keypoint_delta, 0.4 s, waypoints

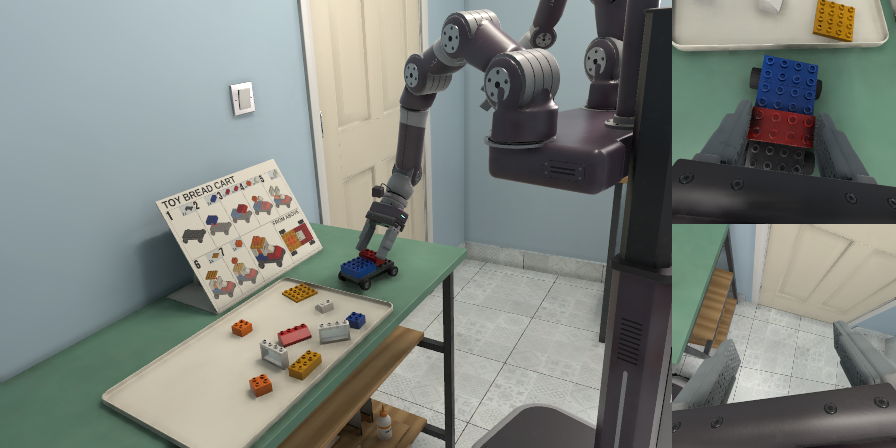R 421 228 1565, -54 73 42, 26 -34 91, 94. L 44 539 1229, -49 76 -42, -66 0 75, 62. Base. Camera 611, -3 35 94, 100 9 0

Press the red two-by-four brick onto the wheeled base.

R500500500500500500500500500 L499507500506499492493500507 B500500500
